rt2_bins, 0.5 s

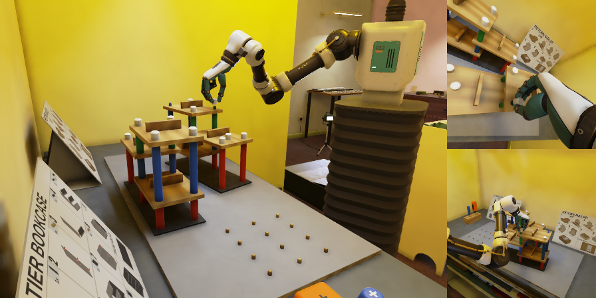R 450 -500 298, -8 -2 -100, 74 -68 -5, 12, tips 15 31 125, 24 58 125, 5 60 126, -10 43 56, -22 42 51. Base. Camera 1352 179 450, -78 -55 -30, -58 82 1

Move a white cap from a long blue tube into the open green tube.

0 128 128 117 128 129 128 254 128 128 128 128 128 128 128 128 128 128 128 128 128 128 128 128 128 128
